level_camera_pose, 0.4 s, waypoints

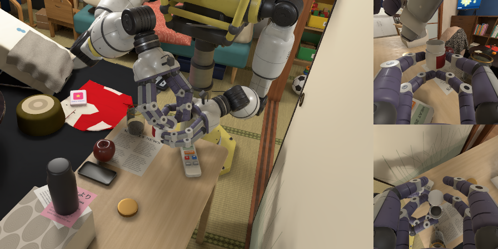R 26 766 913, 39 78 -49, -78 0 -63, 40, tips 29 -33 234, 29 33 235, -29 36 235, -29 -36 235. L -6 890 973, -84 17 -51, -52 0 85, 49, tips 29 36 235, 29 -38 235, -29 -10 226, -29 11 226. Camera 986, 6 65 76, 100 -9 0
R506692478539578451422500437040t500500500i500500500m500500500r500500500 L499722493416517449448500585049t500500500i500500500m500500500r500500500

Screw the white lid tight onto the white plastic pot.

R505692480540577451423500437041t500500501i500501500m500481494r500519494 L499722493416517449448500585034t500471490i500543484m500512495r500488495
